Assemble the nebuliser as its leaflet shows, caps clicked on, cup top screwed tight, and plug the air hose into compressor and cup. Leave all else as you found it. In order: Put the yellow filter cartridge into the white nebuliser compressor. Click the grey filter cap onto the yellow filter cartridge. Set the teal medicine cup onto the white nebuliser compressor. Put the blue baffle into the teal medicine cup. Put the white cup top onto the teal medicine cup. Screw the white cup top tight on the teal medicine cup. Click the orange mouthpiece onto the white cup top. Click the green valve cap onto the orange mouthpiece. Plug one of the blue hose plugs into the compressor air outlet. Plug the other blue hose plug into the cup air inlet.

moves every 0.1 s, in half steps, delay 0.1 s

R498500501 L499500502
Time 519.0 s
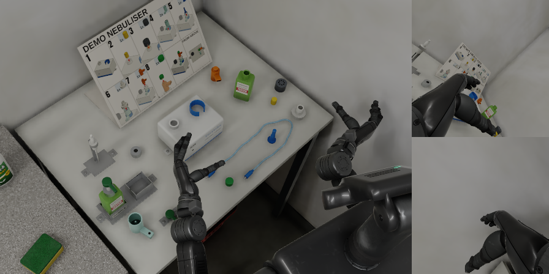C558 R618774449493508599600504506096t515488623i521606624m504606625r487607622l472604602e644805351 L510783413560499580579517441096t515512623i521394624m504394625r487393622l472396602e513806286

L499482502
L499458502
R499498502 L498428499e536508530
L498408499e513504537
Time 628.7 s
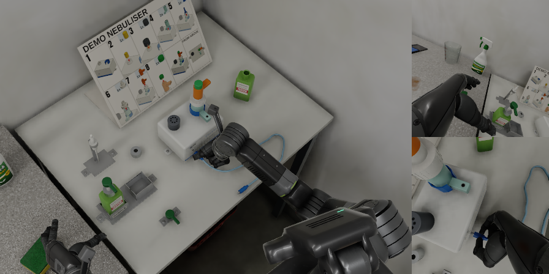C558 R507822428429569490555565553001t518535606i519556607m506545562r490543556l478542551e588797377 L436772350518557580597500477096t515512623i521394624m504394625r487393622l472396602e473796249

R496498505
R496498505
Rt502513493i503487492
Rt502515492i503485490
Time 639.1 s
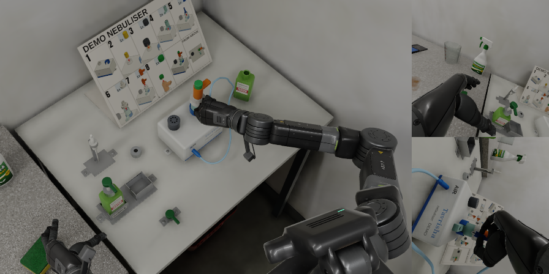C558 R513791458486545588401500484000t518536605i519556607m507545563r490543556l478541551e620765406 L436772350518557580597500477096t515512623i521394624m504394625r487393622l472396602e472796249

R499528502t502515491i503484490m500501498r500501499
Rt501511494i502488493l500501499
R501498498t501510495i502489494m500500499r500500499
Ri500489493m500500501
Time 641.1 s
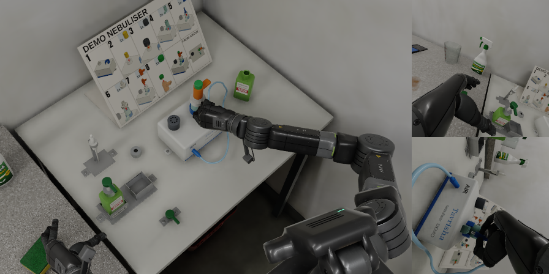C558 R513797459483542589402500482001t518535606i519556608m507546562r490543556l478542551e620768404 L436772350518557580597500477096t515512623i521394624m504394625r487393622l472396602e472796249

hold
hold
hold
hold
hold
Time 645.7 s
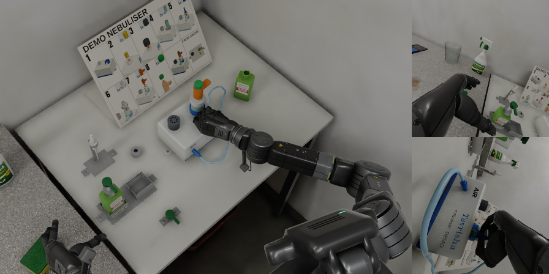C558 R513802458477529593403487480000t515536606i519557608m507546562r490543556l478542551e620782393 L436772350518557580597500477096t515512623i521394624m504394625r487393622l472396602e473796249

Rt499499500
Rt499498500i499501500
R500494500t499497500i499502499
R504488484t500493500i499507500m500499503r500499502l500499501
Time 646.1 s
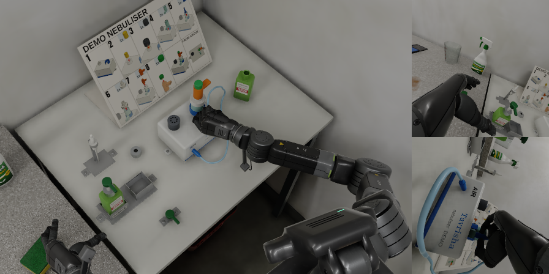C558 R513801458477530593403487481003t515534606i519559608m507546562r490543556l478542551e620781394 L436772350518557580597500477096t515512623i521394624m504394625r487393622l472396602e472796249

R509480467t501492501i499510499m500498507r500496504l501497503
R514472452t502496500i499507500m500498507r500499505l500498505
R516464446t502499500i500502500m500499507r500499503
R525456441m500500505r500501504l500500502
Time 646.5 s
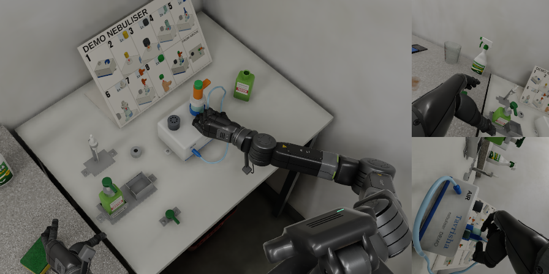C558 R514798453478530593403487481014t516526606i517568607m507544568r490541559l479539554e624780393 L436772350518557580597500477096t515512623i521394624m504394625r487393622l472396602e472796249

R533452438m500500504l501500502
R538448440r500501503
R536452445r500500502e543470500
R529462460l500500502e532474502
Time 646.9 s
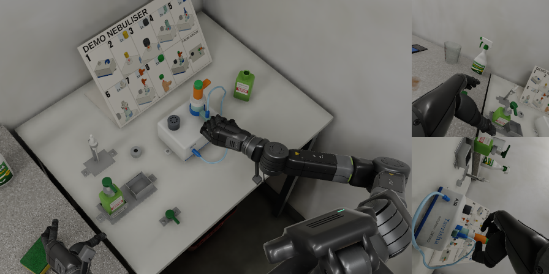C558 R520789441477530593403487480013t517527606i518567608m507543573r490542563l479539557e632776392 L436772350518557580597500477096t515512623i521394624m504394625r487393622l472396602e472796249

R520474471
R510486487r500499501l500500502
hold
R500498500r500499501
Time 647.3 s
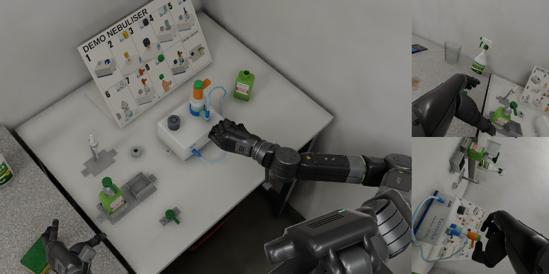C558 R525783434477530593403487481013t517527606i518567608m507543574r490541565l479539559e637772392 L436772350518557580597500477096t515512623i521394624m504394625r487393622l472396602e472796249

hold
hold
hold
hold
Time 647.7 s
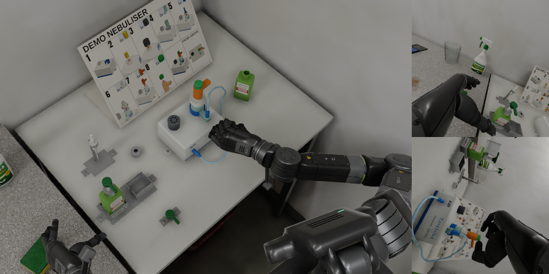C558 R525783434477530593403487481013t517527606i518567608m507543574r490540566l479539559e637772392 L436772350518557580597500477096t515512623i521394624m504394625r487393622l472396602e472796249

hold
hold
hold
hold
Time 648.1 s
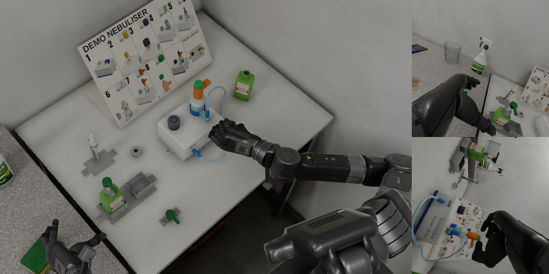C558 R525783434477530593403487481013t517527606i518567608m507543574r490540566l479539560e637772392 L436772350518557580597500477096t515512623i521394624m504394625r487393622l472396602e472796249

done
